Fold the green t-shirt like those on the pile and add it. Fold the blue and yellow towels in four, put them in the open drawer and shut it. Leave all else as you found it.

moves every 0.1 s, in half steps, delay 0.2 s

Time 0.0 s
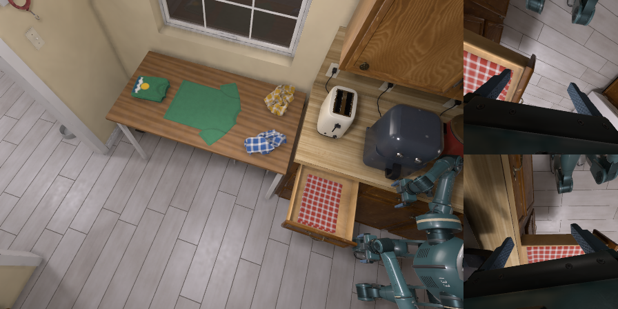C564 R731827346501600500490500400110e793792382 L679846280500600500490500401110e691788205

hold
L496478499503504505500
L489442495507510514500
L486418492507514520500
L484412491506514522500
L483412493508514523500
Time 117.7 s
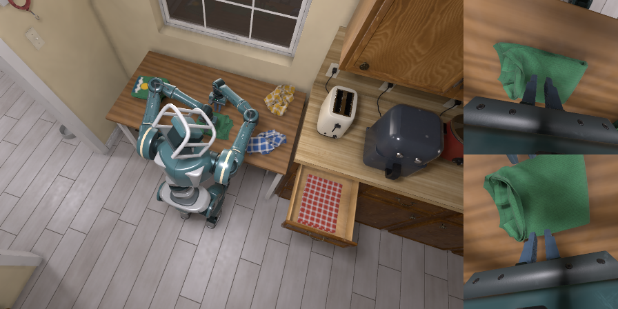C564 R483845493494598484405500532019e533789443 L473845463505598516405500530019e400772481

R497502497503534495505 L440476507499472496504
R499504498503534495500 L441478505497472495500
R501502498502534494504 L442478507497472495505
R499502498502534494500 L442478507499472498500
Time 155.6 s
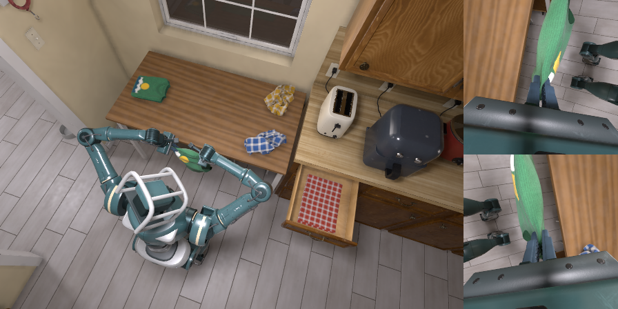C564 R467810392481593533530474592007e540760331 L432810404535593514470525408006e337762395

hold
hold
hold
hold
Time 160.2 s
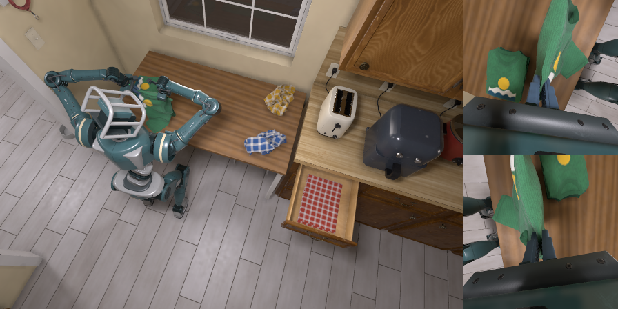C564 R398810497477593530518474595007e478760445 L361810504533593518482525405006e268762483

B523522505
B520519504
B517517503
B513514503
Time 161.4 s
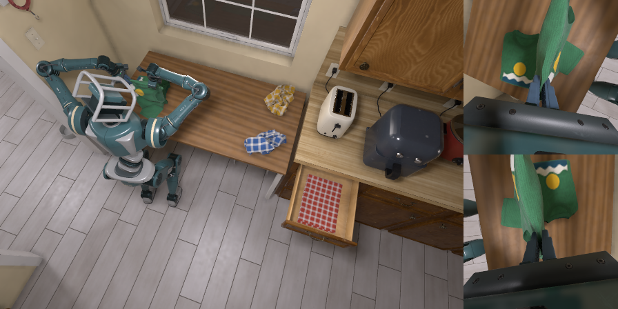C564 R385810514476593529516474595007e465760464 L348810521533593519484525405006e255762498

hold
hold
hold
hold
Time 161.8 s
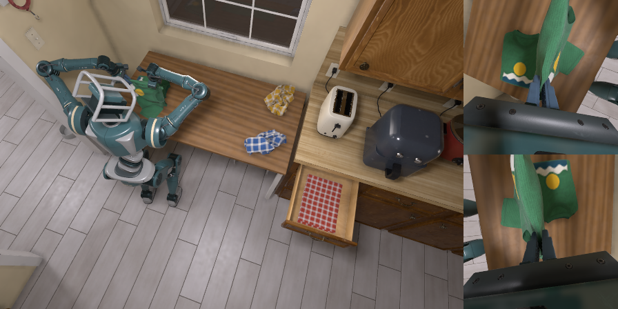C564 R385810514476593529516474595007e465760464 L348810521533593519484525405006e255762498

hold
hold
hold
hold
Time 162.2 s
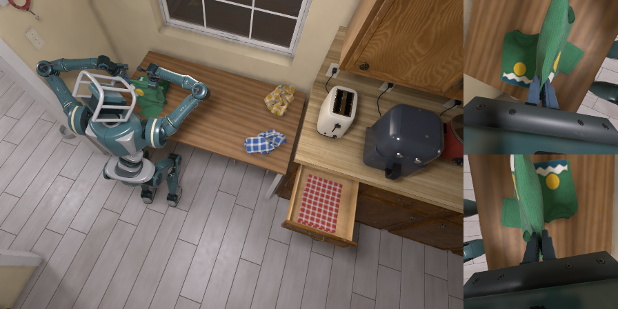C564 R385810514476593529516474595007e465760464 L348810521533593519484525405006e255762498

hold
hold
hold
hold
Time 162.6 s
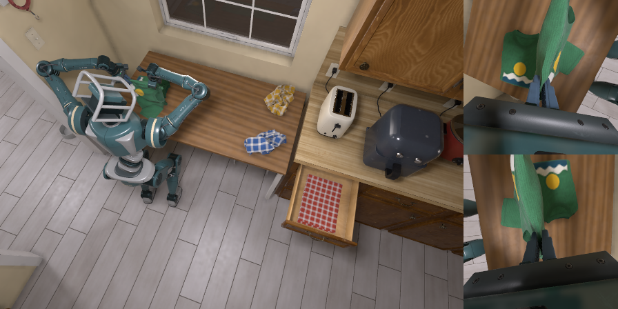C564 R385810514476593529516474595007e465760464 L348810521533593519484525405006e255762498

hold
hold
hold
hold
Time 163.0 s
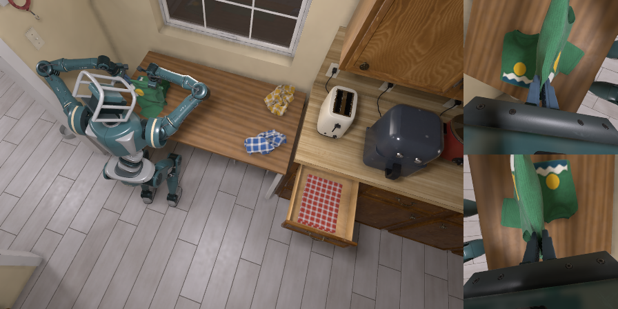C564 R385810514476593529516474595007e465760464 L348810521533593519484525405006e255762498

hold
hold
hold
hold
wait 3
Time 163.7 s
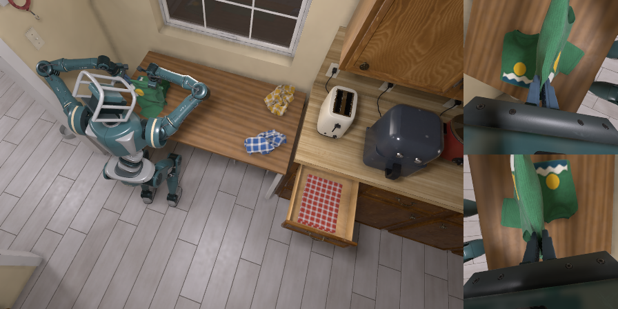C564 R385810514476593529516474595007e465760464 L348810521533593519484525405006e255762498

hold
hold
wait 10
R491486502 L491486502
R483470502498500501500 L483470502498500499500
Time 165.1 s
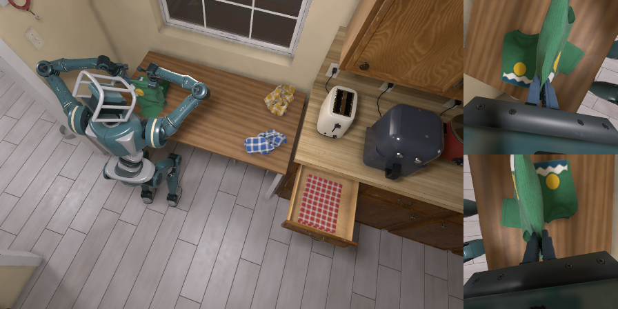C564 R385810515476593529516474595007e465760464 L347810521532593519484525405006e255762498

R477464502 L479464503
R479466503498500499500 L479466503498500501500
R479466503498500499500 L478464505498500501500
R481464501498500501500 L479464503498502499500
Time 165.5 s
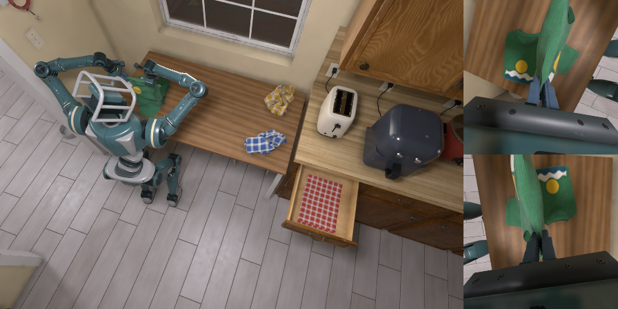C564 R380802515476593528516476596007e461757466 L343802521532593518484524404006e252762496

R479464503498500501500 L479466503498502499500
R479466503498500501500 L478466505
R479466503498500501500 L481466503496500501500
R479466501498500501500 L481466503
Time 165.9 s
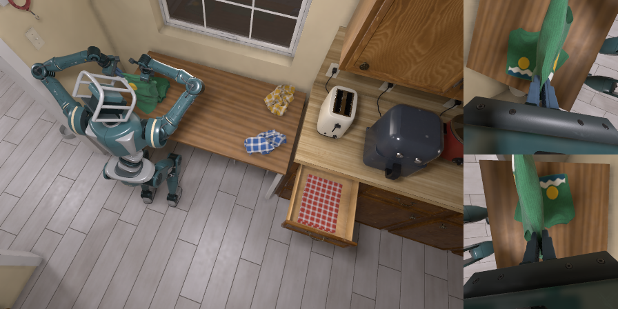C564 R376796516475593526517477596007e457753468 L339796522533593516483523404006e249762493

R481466503 L479464503
R482466506498502499500e474480503 L480466505498500499500e495490488
R490466514498500499500e479484503 L490468516
R500468525498500501500e484492506 L500468525498500501500
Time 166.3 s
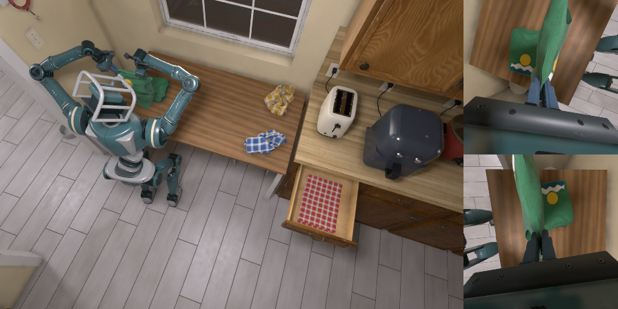C564 R371787517475594525517479596007e452750470 L334787524533593514483521404006e248760491

R506468531498500501500 L506468531498500501500
R508468533498500501500 L508468533498500501500
R506468531498500499500 L504468532
R506470531498500499500 L506468531498500499500
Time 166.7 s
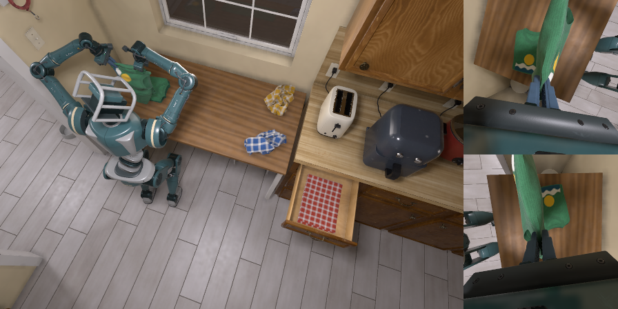C564 R372781522474594523517481597007e449749471 L335781529532594513482519404006e253757493

R506470533498500501500 L506470531498500499500
R506472533 L506472533498500501500
R507480535498500499500 L505482536
R506492539 L506492539498500499500
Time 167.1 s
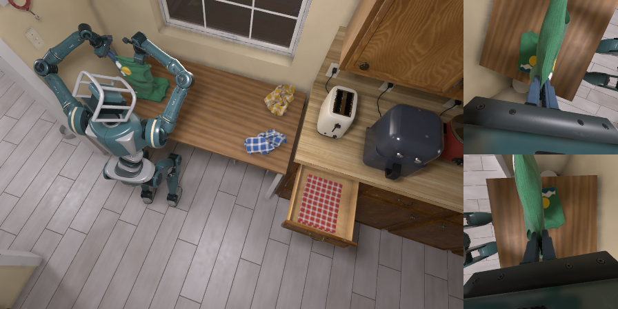C564 R374774530474594522517483597007e444748474 L337774537532594511482517403006e259755496

R507498543498500499500 L507498543
R509500544 L507498543
R510500542 L508498541
R508498541 L508498541498498501500
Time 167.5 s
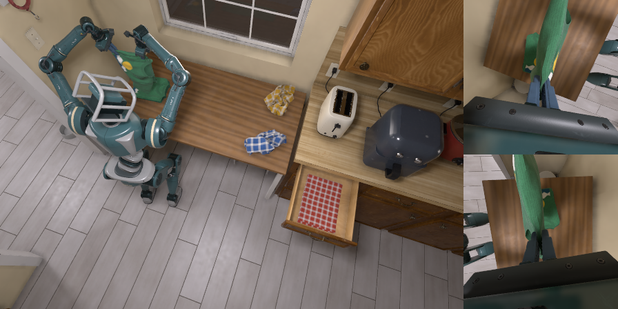C564 R375773539474594520517484597007e440749478 L338773546532594510482517403006e265755500

R507498543498500499500 L507500543
R507498543 L507500543
R508500541 L508498541
R508498541 L508498541500500500500e539494510
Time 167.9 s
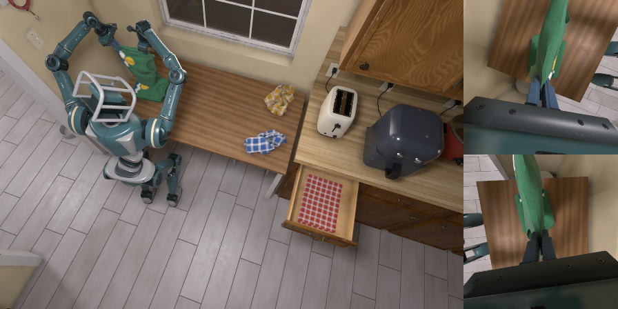C564 R377773548474595519517485597007e433751482 L340773555531594509483515403006e272755503

R508498541499502502500 L507498543498500499500
R507498543498502501500 L507496543
R509498544498500499500 L508498541
R506500539 L506498539499500502500
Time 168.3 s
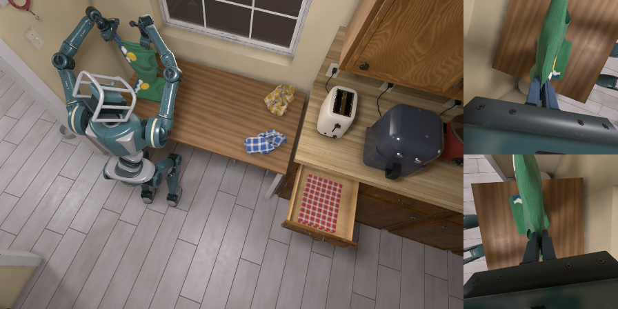C564 R378773556473595519518486597007e425753486 L341773563532594508482514403006e281754506

R504500524 L504500524
L502500509500500500500
hold
hold
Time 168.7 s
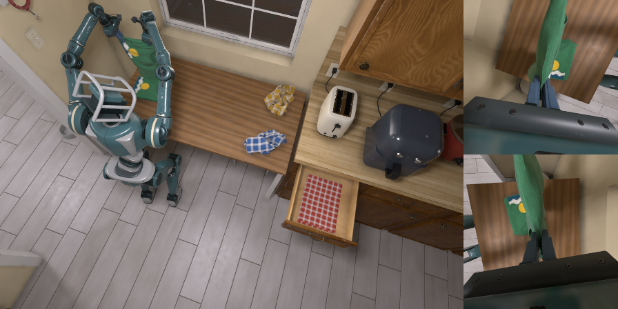C564 R379773562474595519518486597007e417754489 L342773569531595508482514403006e289755508

hold
hold
R501500498
hold
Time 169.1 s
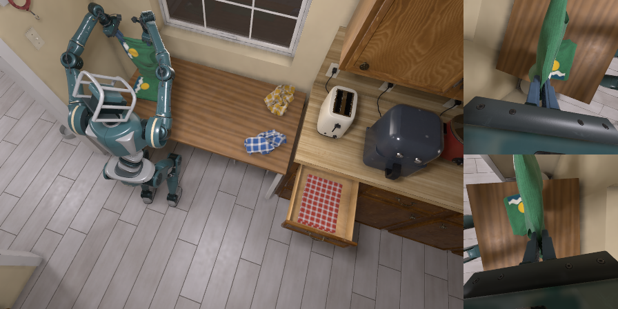C564 R379773562474595519518486597007e417754489 L342772569531595508482514403006e289755508

R501498498
hold
hold
hold
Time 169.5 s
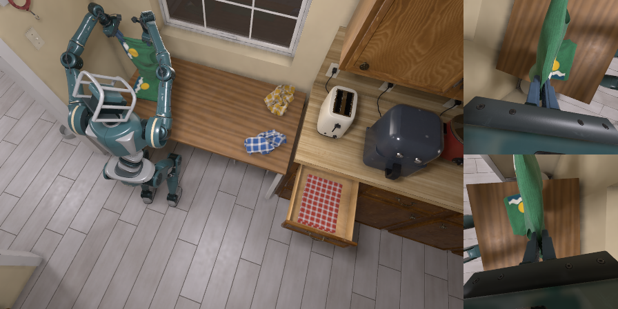C564 R379772562474595519518486597007e417754488 L342772569531595508482514403006e288755508

hold
hold
hold
hold
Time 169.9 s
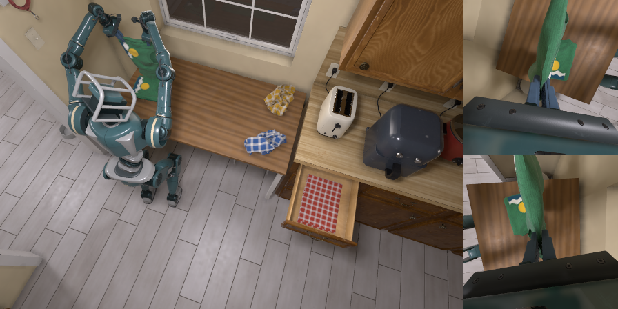C564 R379772562474595519518486597007e417754488 L342772569531595508482514403006e288755508

hold
hold
hold
hold
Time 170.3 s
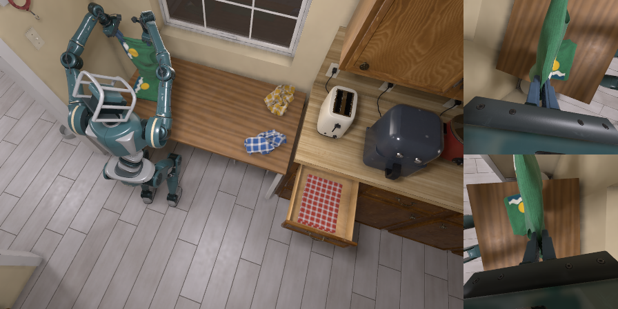C564 R379772562474595519518486597007e417754488 L342772569531595508482514403006e288755508

hold
hold
hold
hold
hold
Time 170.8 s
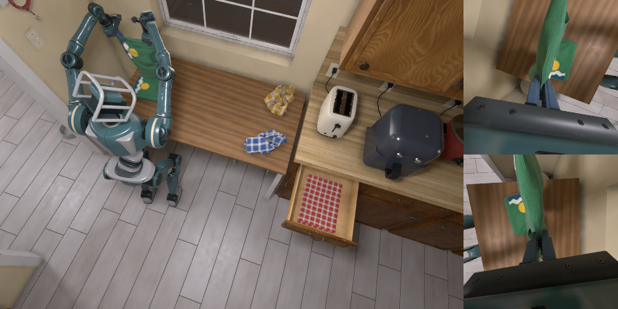C564 R379772562474595519518486597007e417754488 L342772569531595508482514403006e288755508

hold
hold
R501510490498500499500 L499510489498500501500
R497520481496500501500 L497518479
R496524476496500501500 L496522476496500501500
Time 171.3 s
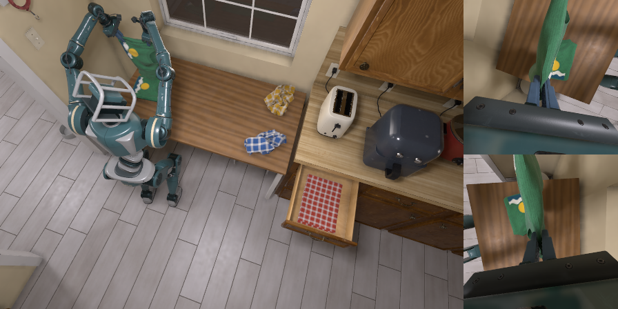C564 R379773561474595519518486597007e419754488 L342773569531595508482514403006e287755508

R495522478496500501500 L494522476
R495522478496500501506 L496524476496500501500
R495522478496500501500e529498491 L496522476496500501500
R498522477496500501500 L495522478496500501500
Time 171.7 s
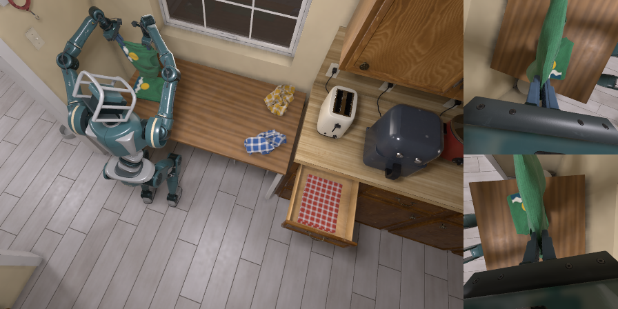C564 R378778556473595515518489598007e427755487 L341778563530595505482511402006e280757507

R496522476496500501500 L496524476496500501500
R496524476 L496524476
R495522478498500501500 L495522478496500499500
R495522478 L496522476
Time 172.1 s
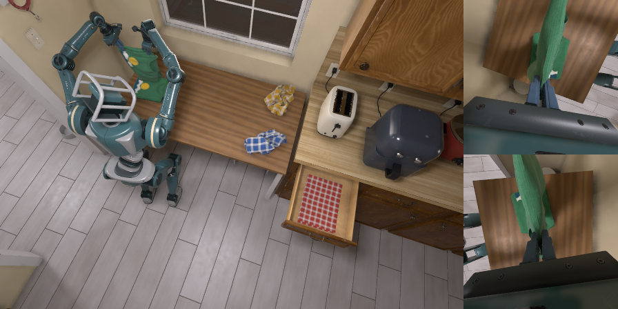C564 R378783552473595513518492598007e433755485 L341783558530595503482509402006e274758506

R495522478498500501500 L496522476496500501500
R498522477496500499500 L495522478
R498522477 L495522478
R495524478498500501500 L495524478498500499500
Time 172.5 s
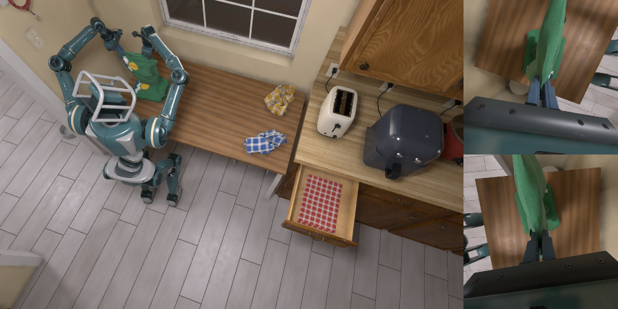C564 R377788547472595512518493598007e438757484 L340787553530595501482507402006e269760506

R495524478498500501500 L496522476496500501500
R495522478496498501500 L496522476
R496522476 L496524476
R496522476 L495524478498500499500
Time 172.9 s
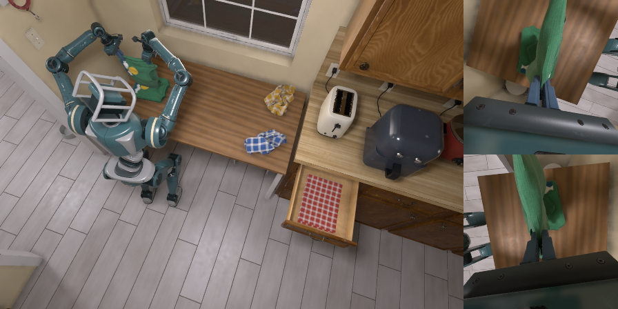C564 R376793542472595510518495598007e442758483 L339792549530596500482505402006e264762505

R497522479498500499500 L497522479496500501500
R497522479496500501500 L497522479496500501500e488502493
R495524478496500501500 L495522478496500501500
R495524478496500501500 L495522480
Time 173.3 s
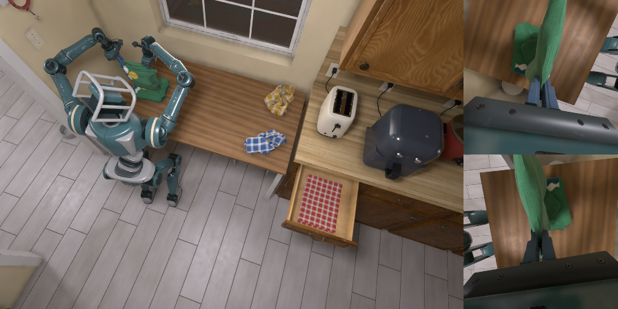C564 R375798537472596508517497598007e445760482 L338798544529596498482503402006e261764503

R497522481496500501500 L497524481496500501500
R497524481 L497526481
R497524481496500501500 L497524481496500501500
R497524481 L495522480
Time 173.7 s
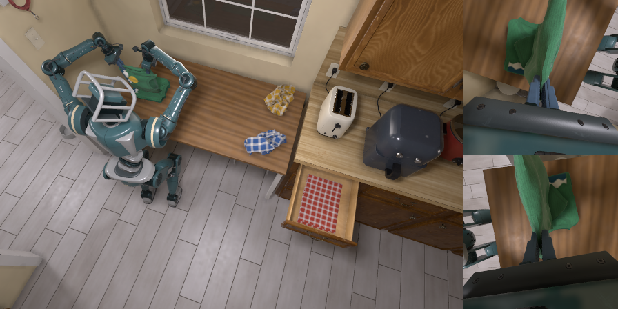C564 R374803533471596506518500598007e448761482 L337803539529596495482501402006e258766502

R495522480496500501500e508498494 L497522481496500501500
R495522478e507500496 L497524479496500501500
R497522479498500499500e509504496 L497524479496500501500
R497524481496500501500 L495524480
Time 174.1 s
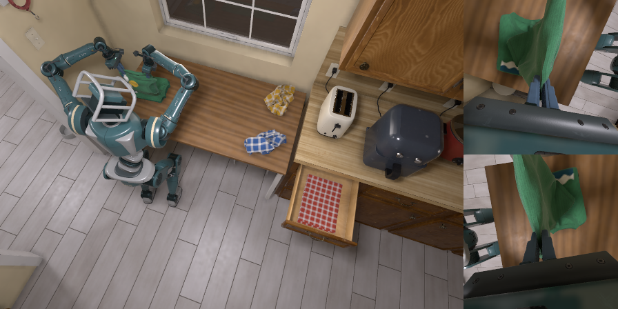C564 R373808528471596503518502598007e449762481 L336808535528596493482498402006e255768502

R497524481 L495524480496500499500
R495524480496500501500 L497524481496500499500
R497522481 L497522481496500501500
R499514487 L499514487
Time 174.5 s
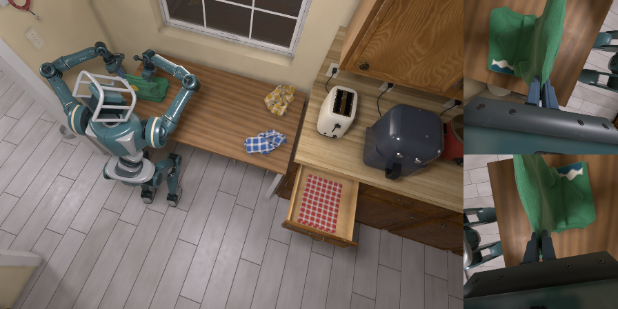C564 R373813524471596501518504598007e451764481 L335813531529595491482496402006e253770501

hold
hold
hold
hold
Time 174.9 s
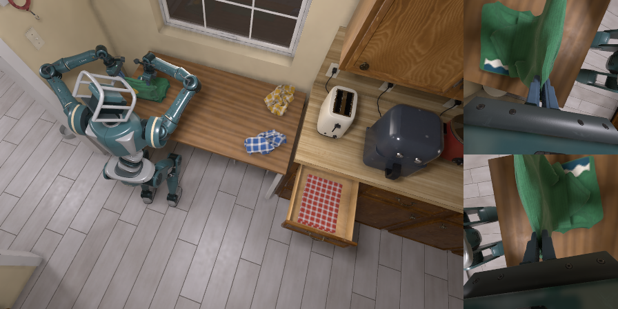C564 R372815522470596500518505598007e452765481 L335816528528595490482495402006e252771501

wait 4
R499500502
R500506506 L500504506
R501510511 L501510511
R500512515 L500514515
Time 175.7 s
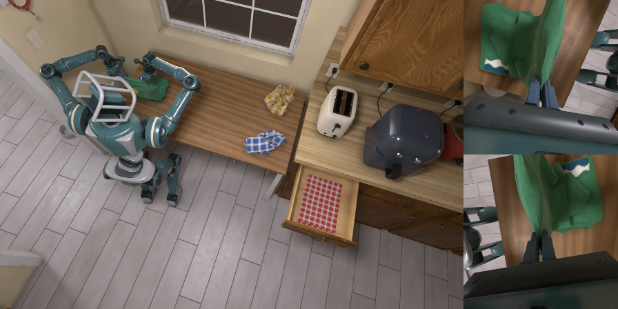C564 R372816523470596500518505598007e452765481 L335816529528595490482495402006e252771501

R500512515 L500512515
R502514515 L503512513
R503514513 L503512513
R502514515 L502514515
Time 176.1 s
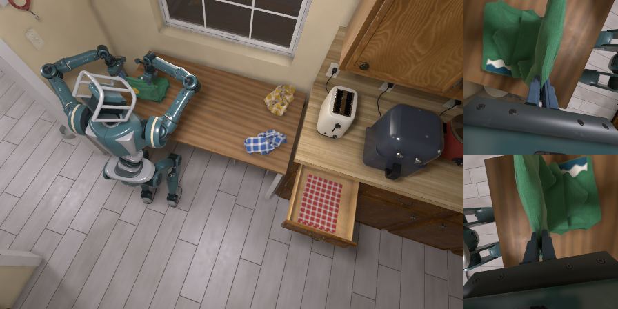C564 R373818525470596500518505598007e451767482 L336818532528595490482495402006e253772502

R503516519498500501500 L501516519
R503518519 L503518521498500501500
R503518519498500499500 L503518519496500501500
R503516519498500499500 L503518519
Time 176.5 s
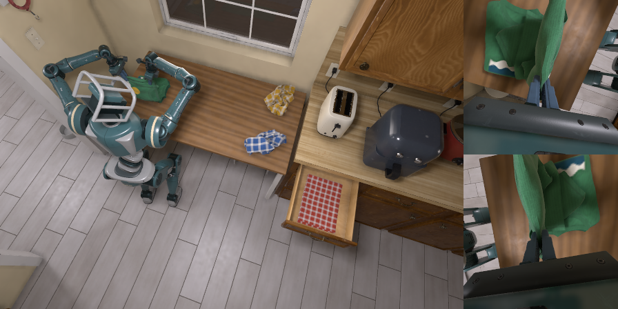C564 R373822529470595499518507598007e450769484 L336822536528595489482494402006e255774504

R505516520 L503518519
R505518520498500501500 L503518519498500501500e512500507
R503518519498500501500 L505516520
R503518519 L505516520498500501500
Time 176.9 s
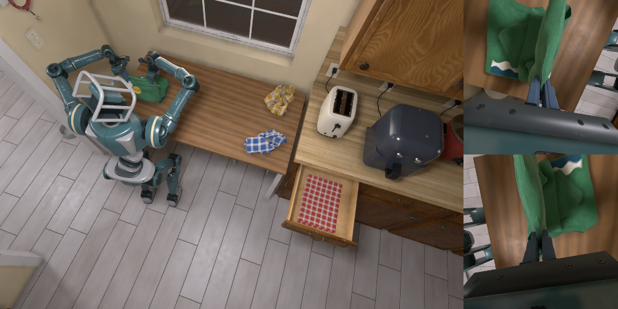C564 R374826533470595498518508598007e448772486 L337826540527595487482492402006e258775506

R503516519496500499500 L503516519496500499500
R503516519 L503516519
R503518519496500501500 L503516519498500501500
R506518518 L504516518498500501500
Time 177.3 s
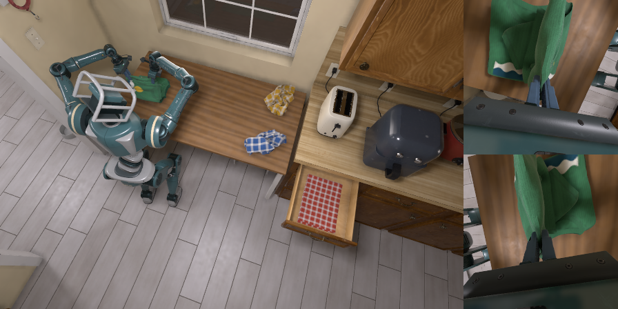C564 R375829538470595495518511598007e446775489 L338829544527595485482490402006e261777508

R504518518498500501500 L504518518496500501500
R503516519 L501518519
R503516519496500499500 L503516519496498501500
R504516518496500501500 L503516519
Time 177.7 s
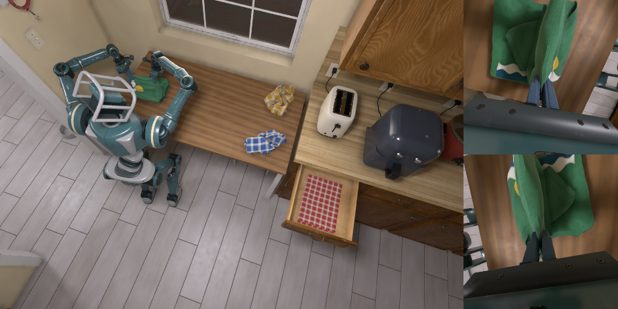C564 R376833542469595493517512598006e444778490 L338833548527595483482488402006e264779511

R504518518 L503518519498500501500
R503516519498500501500 L504518518498500501500
R503516519 L504516518496500499500
R503516519496500499500 L503516519496500499500
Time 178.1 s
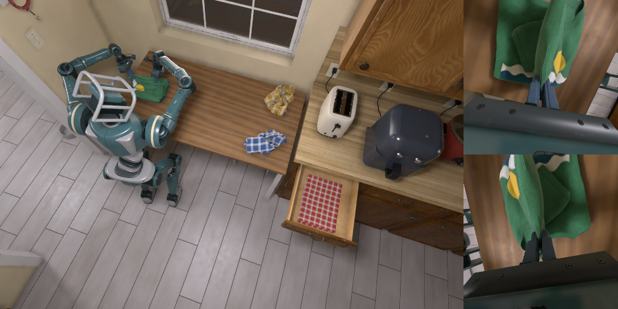C564 R376837546468594491517515597006e441781493 L339837552526595481482485403006e268781513

R504516518 L503516519
R504518518498500501500 L503516519498500501500
R503516519498500501500 L503514519498500501500
R503514519 L504516518498500501500
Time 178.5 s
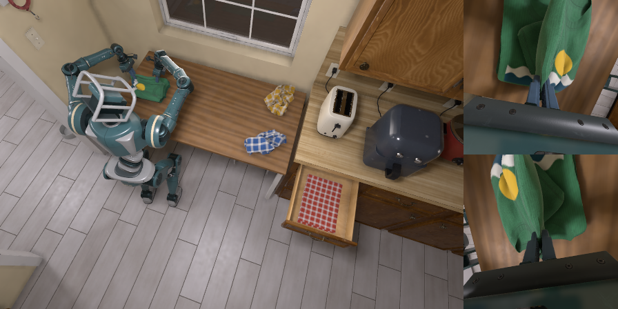C564 R377840550468594489517517597006e438784495 L340840557526594479482483403006e272783515

R503516519498500499500 L503516519498500501500
R505516520496500499500 L503516519498500501500
R505516520 L503516519496500499500
R503516519498500501500 L501516519
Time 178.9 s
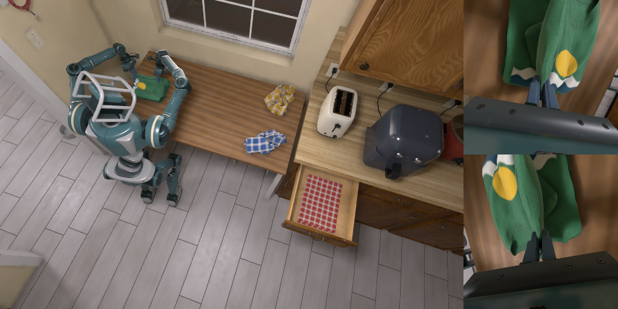C564 R378844554468594487517519597006e433787497 L341843561525594477482481403006e277786517

R504514518 L504514518498500501500
R501508511 L503508511
hold
R500500500
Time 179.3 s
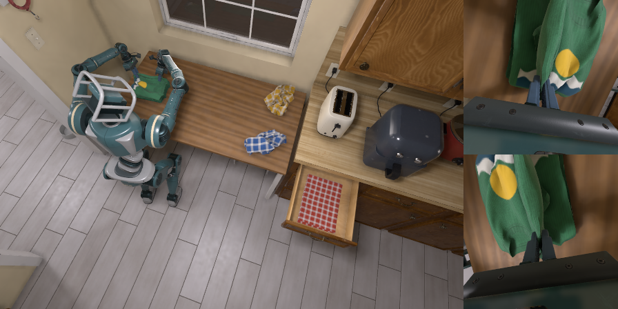C564 R378846558467593486517521596006e430790498 L342846564525594475482479404006e282788518

R500500500498500499500 L498500499
hold
hold
hold
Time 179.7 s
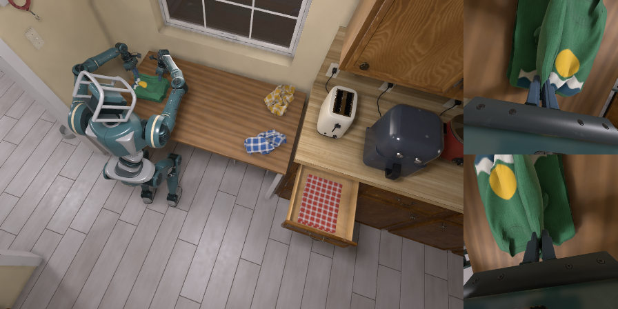C564 R378846558468593485517521596006e429790498 L341846564525594475483479404006e282788518

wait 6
R501502504 L501500504498500499500
R504502509 L503502511
R503502511 L503504511
R503502511 L503504511498500499500
R501502511498502499500 L503502513
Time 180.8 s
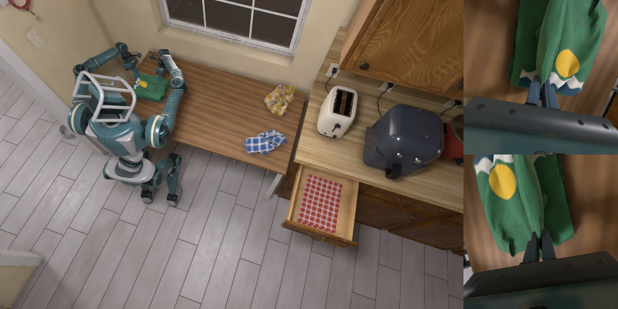C564 R379847559468593485517521596006e427790499 L342847566525593475482479404006e284789518

R503504511 L503502513
R503504511 L503502511
R503502511 L501502511498500501500
L502502507
